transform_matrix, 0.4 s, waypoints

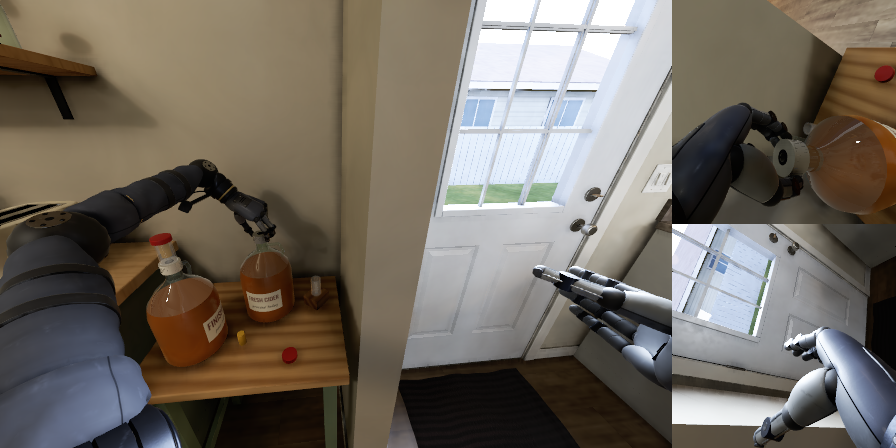R 490 -60 1131, 53 85 1, 80 -49 -33, 96, tips 15 -12 123, 21 106 124, 4 106 125, -13 107 122, -28 104 102. L 495 581 1003, 34 8 -94, -25 97 -1, 42, tips 15 -18 124, 24 -76 126, 7 -75 126, -10 -43 56, -22 -42 50. Base. Camera 126 52 1314, 75 51 -42, 56 -83 0
right matrix: 0.281 0.803 0.525 0.490 -0.182 -0.493 0.851 -0.060 0.942 -0.334 0.008 1.131; gripper: 0.096; thumb: 0.015 -0.012 0.123; index: 0.021 0.106 0.124; middle: 0.004 0.106 0.125; ring: -0.013 0.107 0.122; little: -0.028 0.104 0.102
left matrix: -0.907 -0.252 0.337 0.495 -0.239 0.968 0.079 0.581 -0.346 -0.009 -0.938 1.003; gripper: 0.042; thumb: 0.015 -0.018 0.124; index: 0.024 -0.076 0.126; middle: 0.007 -0.075 0.126; ring: -0.010 -0.043 0.056; little: -0.022 -0.042 0.050
base: 0.000 0.000 0.000

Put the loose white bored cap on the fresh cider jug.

right matrix: 0.281 0.803 0.525 0.490 -0.181 -0.493 0.851 -0.060 0.942 -0.334 0.007 1.131
left matrix: -0.956 -0.252 0.149 0.495 -0.248 0.968 0.044 0.582 -0.156 0.005 -0.988 1.001; gripper: 0.053; thumb: 0.015 -0.013 0.124; index: 0.024 -0.081 0.126; middle: 0.007 -0.082 0.125; ring: -0.010 -0.042 0.061; little: -0.022 -0.040 0.055
